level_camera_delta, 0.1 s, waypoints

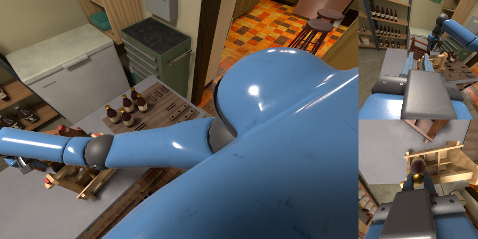R -532 597 181, -1 100 2, 56 -1 83, 29. L -451 434 -194, -53 13 84, 84 -5 54, 26. Base. Camera 878, 0 84 54, 100 0 0

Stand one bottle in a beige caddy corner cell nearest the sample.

R507512495502500504471 L501501500499500500500 B500499500
